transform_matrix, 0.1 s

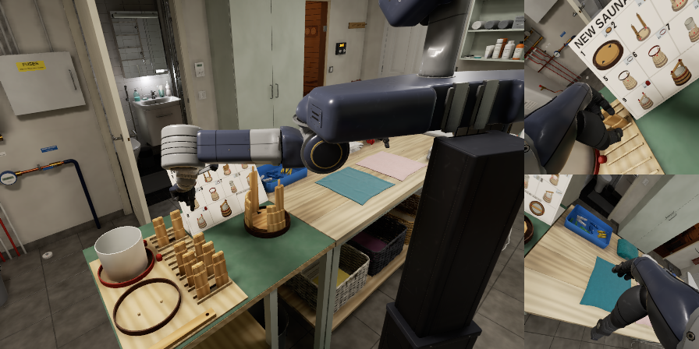R 500 -199 1232, 0 0 -100, 95 30 0, 96, tips 15 -12 123, 21 106 124, 4 106 125, -13 107 122, -28 104 102. L 490 554 1060, 1 -3 -100, -92 -39 0, 14, tips 15 -26 124, 15 -67 125, 7 -43 74, -10 -40 66, -21 -39 60. Base. Camera -480 456 1645, 88 -17 -45, -21 -98 -4
right matrix: -0.299 0.954 0.000 0.500 0.954 0.299 -0.004 -0.199 -0.004 -0.001 -1.000 1.232; gripper: 0.096; thumb: 0.015 -0.012 0.123; index: 0.021 0.106 0.124; middle: 0.004 0.106 0.125; ring: -0.013 0.107 0.122; little: -0.028 0.104 0.102
left matrix: 0.392 -0.920 0.015 0.490 -0.919 -0.392 -0.028 0.554 0.031 -0.003 -1.000 1.060; gripper: 0.014; thumb: 0.015 -0.026 0.124; index: 0.015 -0.067 0.125; middle: 0.007 -0.043 0.074; ring: -0.010 -0.040 0.066; little: -0.021 -0.039 0.060
base: 0.000 0.000 0.000

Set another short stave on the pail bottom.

right matrix: -0.299 0.954 0.000 0.500 0.954 0.299 -0.005 -0.199 -0.004 -0.001 -1.000 1.232
left matrix: 0.440 -0.898 0.009 0.511 -0.898 -0.440 -0.012 0.599 0.014 -0.003 -1.000 1.059; gripper: 0.013; index: 0.015 -0.068 0.125
